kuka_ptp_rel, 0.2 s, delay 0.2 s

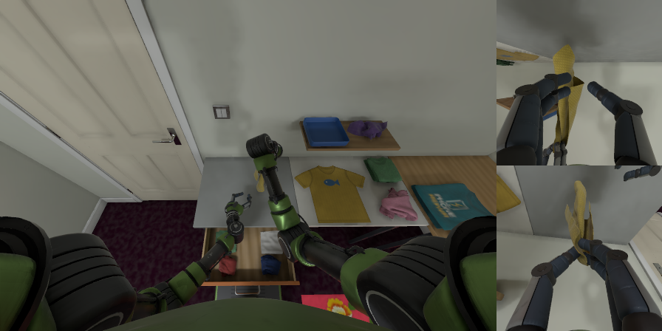R joints -24 17 108 -44 -105 -94, 587 -87 1116, 34 10 -93, -27 96 0, 0, tips 0 -5 147, 12 7 148, -12 6 147. L joints -40 -15 88 -80 -51 -9, 493 19 908, 80 -44 -41, 48 88 0, 24, tips 0 21 146, 12 -20 146, -12 -20 146. Torso joints 765. Base. Head 0 55. Camera 105 1 1760, 57 0 -82, 0 -100 0

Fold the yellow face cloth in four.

R: GRIP(0.2)
L: PTP_REL {A1 -1.75, A2 2.80, A3 -3.19, A4 -1.85, A5 -3.67, A6 4.42}
L: GRIP(23.6)
